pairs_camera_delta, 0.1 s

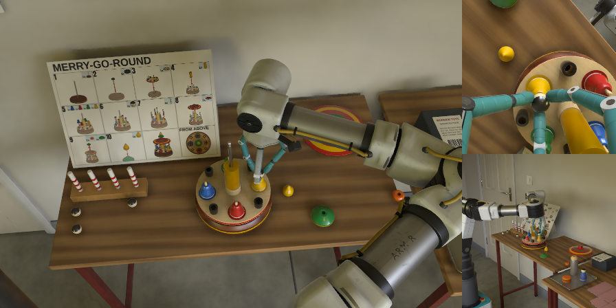R 70 43 1020, 1 59 81, -95 26 -18, 17, tips 0 -13 199, 14 8 199, -13 8 199. Base. Camera 979, -4 -58 -81

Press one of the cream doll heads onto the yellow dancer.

position x=+1 y=+5 z=+6 grip=+13 thumb thumb_x=+0 thumb_y=+25 thumb_z=-10 index index_x=-37 index_y=-19 index_z=-18 middle middle_x=+37 middle_y=-20 middle_z=-19 | base forward=+0 left=+0 turn_left=+0.0
